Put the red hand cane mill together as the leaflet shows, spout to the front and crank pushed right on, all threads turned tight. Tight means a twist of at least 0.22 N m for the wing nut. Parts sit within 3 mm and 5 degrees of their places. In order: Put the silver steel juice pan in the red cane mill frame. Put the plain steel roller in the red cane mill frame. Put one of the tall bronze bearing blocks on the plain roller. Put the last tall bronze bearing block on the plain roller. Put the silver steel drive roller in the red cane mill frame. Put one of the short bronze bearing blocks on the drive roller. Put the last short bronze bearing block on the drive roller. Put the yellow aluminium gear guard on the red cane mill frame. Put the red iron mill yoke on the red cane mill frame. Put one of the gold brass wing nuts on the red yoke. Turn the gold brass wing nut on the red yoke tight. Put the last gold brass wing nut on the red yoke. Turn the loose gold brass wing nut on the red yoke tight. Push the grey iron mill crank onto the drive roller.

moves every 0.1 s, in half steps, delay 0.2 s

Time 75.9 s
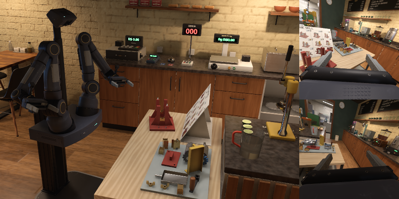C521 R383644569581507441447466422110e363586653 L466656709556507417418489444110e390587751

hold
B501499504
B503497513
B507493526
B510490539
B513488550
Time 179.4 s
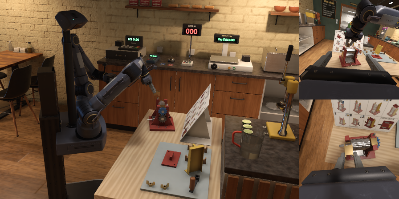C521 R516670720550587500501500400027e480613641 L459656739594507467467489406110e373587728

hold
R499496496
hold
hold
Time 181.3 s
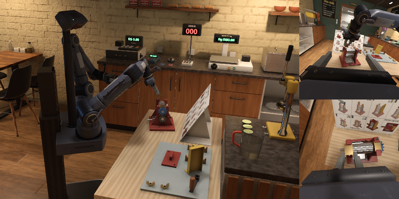C521 R522673720549587501502500400027e482616642 L459656739594507466467489406110e373587728

R497516499
R497514499
hold
hold
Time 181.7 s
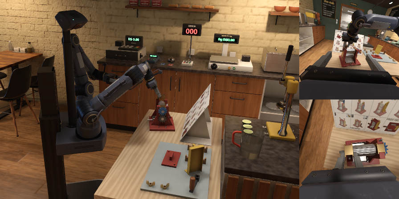C521 R525678721549587501501500400027e484618643 L459656739594507466467489406110e373587728

hold
R497506499
R497514499
R497518497
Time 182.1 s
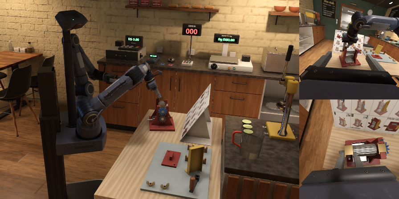C521 R525679720549587501501500400027e484618643 L459656739594507466467489406110e373587728

R497516497
R497516499
R497514499
R497508499
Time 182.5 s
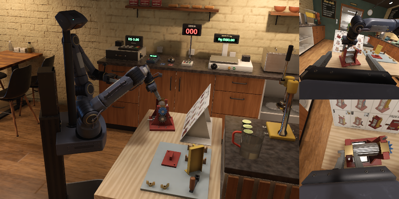C521 R525683720550587501501500400027e485619643 L459656739594507466467489406110e373587728

hold
hold
hold
R497498499500500500511
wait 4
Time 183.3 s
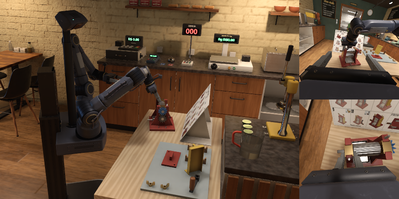C521 R525685720549587500501500400027e485620644 L459656739594507466467489406110e373587728

hold
hold
hold
R486476496
R477452495
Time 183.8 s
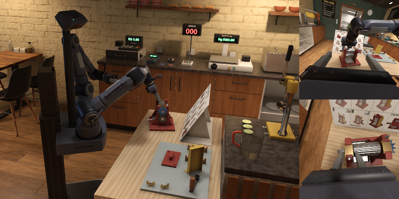C521 R525685721549587501501500400038e485620644 L459656739594507466467489406110e373587728

R483430486501506497500e484476490
R501422470500514494500e482476485
R514424445498520494500
R519432422498522494500
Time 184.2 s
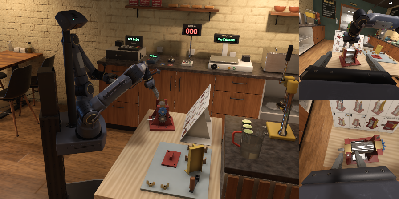C521 R522674718551586499498500400038e483616642 L459656739594507466467489406110e373587728

R526446404500522494500
R526462397500522494500
R527474395498522494500
R527480393498522492494
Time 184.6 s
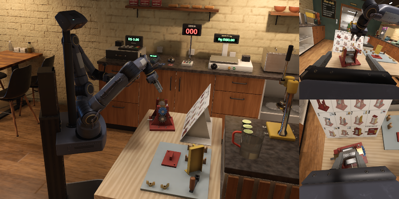C521 R527661701554584491483500402038e478609633 L459656739594507466467489406110e373588727

R528486390498522492500
R528490390496522495500
R526496391496522495500e478488444
R526498391498522492500e477490447
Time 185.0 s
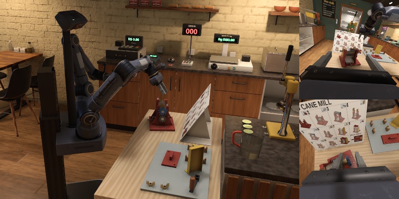C521 R533658679556581481467500406032e473604619 L459656739594507466467489406110e373588727

R526500391498520492500
R526502391496520495500
R525506389496522495500
R525508393496522495500
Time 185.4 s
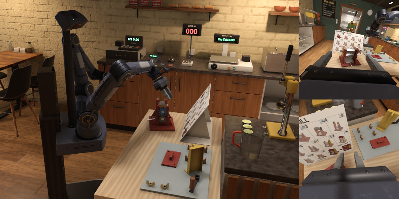C521 R539658655556578471453500412032e467602608 L459656739594507466467489406110e373587728

R526508391496522493500
R526510391496522493500
R524512392494522495500
R525516393494522495500
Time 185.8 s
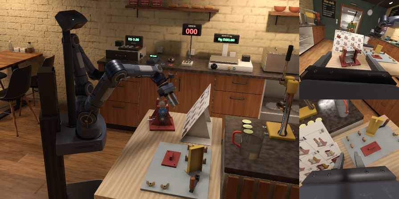C521 R545660632553575460439500421032e462600601 L459656739594507466467489406110e373587728

R525516393494522495500e502510479
R525516393494522495500e505514477
R523520394496520495500
R523522394494520494500
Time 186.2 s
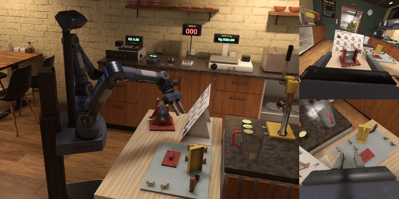C521 R551663609547571449427500432032e461601596 L459656739594507466467489406110e373587728

R522522397494522494500
R522524398494522495500
R522528405495520497500
R519530414495518497500
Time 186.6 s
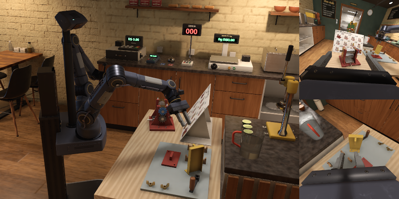C521 R556669586541568439417500444032e463605593 L459656739594507466467489406110e373587727

R513526437495514497500
R508522460497510497500
R502512480
R498502494
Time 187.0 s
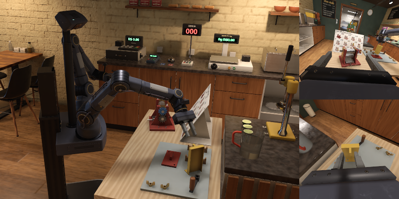C521 R561675570534565432411500455032e469610590 L460656739594507466467489406110e373587727

hold
hold
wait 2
R499498503
hold
